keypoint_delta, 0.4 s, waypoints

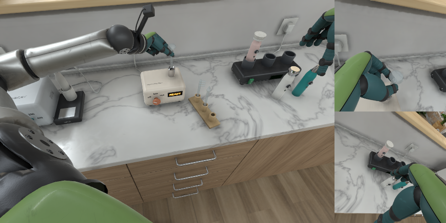R 348 250 370, 0 100 0, 18 0 98, 96, tips 15 -12 123, 21 106 124, 4 106 125, -13 107 122, -28 104 102. L 11 379 576, 76 65 10, 17 -5 -98, 0, tips 16 -37 125, 17 -57 125, 7 -45 63, -10 -43 56, -22 -42 51. Camera 1445, 0 78 62, 100 0 0

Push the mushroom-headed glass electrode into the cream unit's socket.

R500500500 L500509500t501491497i501509497m500500500r500501500l500500500
